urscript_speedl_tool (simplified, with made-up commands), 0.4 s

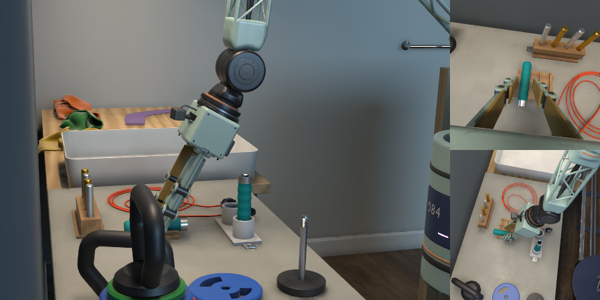R -121 449 1315, -46 88 -12, -25 0 97, 45. Camera 494, 1 23 97, 100 -2 0

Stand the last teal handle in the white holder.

speedl(in_tool([-0.001, -0.001, 0.000, 0.00, 0.00, 0.00]), a=5)
rq_move(227)
